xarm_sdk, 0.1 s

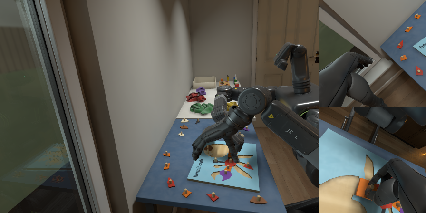R 338 -12 42, 17 -5 -98, -93 31 -17, 2, tips 16 34 124, 16 56 126, 7 45 65, -10 42 58, -21 41 52. L 420 420 282, 0 0 -100, -98 19 0, 96, tips 15 12 123, 21 -106 124, 4 -106 125, -13 -107 122, -28 -104 102. Base. Camera 407 981 639, 29 -91 -30, -96 -27 -11
right.set_servo_cartesian([337.5, -12.4, 42.4, -170.0, 0.2, -108.3])
right.set_gripper_position(14)
right.move_thumb(16.4, 33.8, 124.1)
right.move_index(15.9, 56.2, 126.2)
right.move_middle(6.7, 44.5, 64.8)
right.move_ring(-10.3, 42.3, 57.5)
right.move_little(-21.3, 41.2, 52.1)
left.set_servo_cartesian([420.0, 420.2, 281.9, 180.0, 0.0, -101.2])
left.set_gripper_position(850)
left.move_thumb(15.1, 12.0, 123.1)
left.move_index(21.1, -105.7, 124.2)
left.move_middle(4.0, -106.2, 125.3)
left.move_ring(-12.5, -106.9, 121.5)
left.move_little(-28.1, -104.4, 102.2)
base.move(0.0, 0.0, 0.0)

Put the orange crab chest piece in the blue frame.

right.set_servo_cartesian([338.0, -12.8, 41.8, -170.9, 0.1, -108.0])
right.set_gripper_position(0)
right.move_thumb(17.4, 40.6, 122.2)
right.move_index(17.1, 48.7, 123.9)
right.move_middle(6.7, 44.5, 64.9)
right.move_ring(-10.4, 42.3, 57.4)
right.move_little(-20.8, 41.3, 52.2)
left.set_servo_cartesian([420.0, 420.0, 281.9, 180.0, 0.0, -101.2])
base.move(-0.1, -0.2, 0.0)
